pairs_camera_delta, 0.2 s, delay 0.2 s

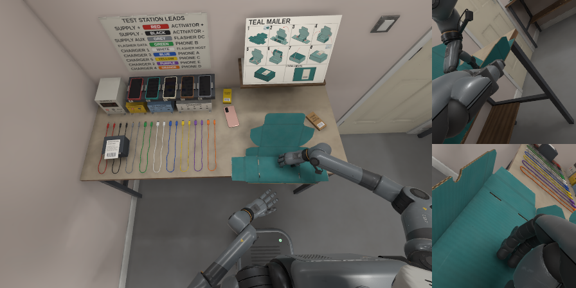R 398 119 1138, 3 39 92, -99 -8 7, 40, tips 16 19 123, 26 76 125, 6 75 124, -15 76 121. L 223 327 1030, 21 28 94, -77 63 -2, 27, tips 58 -103 74, 33 -140 100, 6 -153 102, -22 -144 97. Base. Camera 1940, -3 -41 -91

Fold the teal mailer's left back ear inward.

R: position x=+1 y=+3 z=+5 rotation rx=-0.2 ry=+0.0 rz=+0.1 grip=-4 thumb thumb_x=+1 thumb_y=+3 thumb_z=+1 index index_x=+0 index_y=-2 index_z=+1 middle middle_x=+0 middle_y=+0 middle_z=+1 ring ring_x=+0 ring_y=+0 ring_z=+0 | L: position x=-76 y=-34 z=+6 rotation rx=+1.5 ry=+2.5 rz=+1.6 grip=-1 index index_x=+0 index_y=-2 index_z=-3 ring ring_x=+0 ring_y=+0 ring_z=+0 | base forward=+0 left=+0 turn_left=+0.0
